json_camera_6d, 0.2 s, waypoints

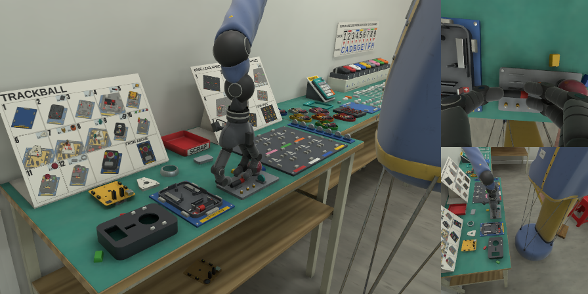R 40 93 998, -3 92 38, 69 -26 68, 37, tips 0 -31 159, 15 25 158, -15 32 161. Camera 483, 3 -92 -38
{"arm": {"position": [0.040, 0.093, 0.998], "rotation": [-0.724, -0.283, 0.629, 0.689, -0.258, 0.677], "gripper": 0.037, "thumb": [0.000, -0.031, 0.159], "index": [0.015, 0.025, 0.158], "middle": [-0.015, 0.032, 0.161]}}

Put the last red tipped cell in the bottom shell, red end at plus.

{"arm": {"position": [0.032, 0.081, 0.984], "rotation": [-0.723, -0.283, 0.630, 0.690, -0.259, 0.676], "gripper": 0.022, "thumb": [0.000, -0.025, 0.156], "index": [0.015, 0.025, 0.158], "middle": [-0.015, 0.024, 0.158]}}
